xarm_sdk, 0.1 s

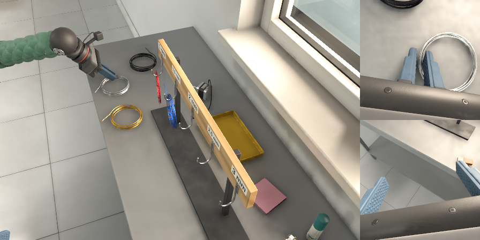R 670 -174 222, 52 59 -62, 82 -54 17, 110. L 737 551 16, 61 12 -79, 19 -98 0, 13. Base. Camera 906 -415 755, 6 70 -72, 100 -8 0
right.set_servo_cartesian([670.0, -174.0, 221.8, 164.2, -50.2, 69.0])
right.set_gripper_position(850)
left.set_servo_cartesian([736.8, 551.1, 15.6, 180.0, -38.2, 11.2])
left.set_gripper_position(99)
base.move(0.0, 0.0, 0.0)

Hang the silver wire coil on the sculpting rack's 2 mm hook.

right.set_servo_cartesian([670.2, -174.1, 221.7, 164.2, -50.2, 69.1])
left.set_servo_cartesian([737.7, 550.9, 13.7, 180.0, -38.0, 11.2])
left.set_gripper_position(76)
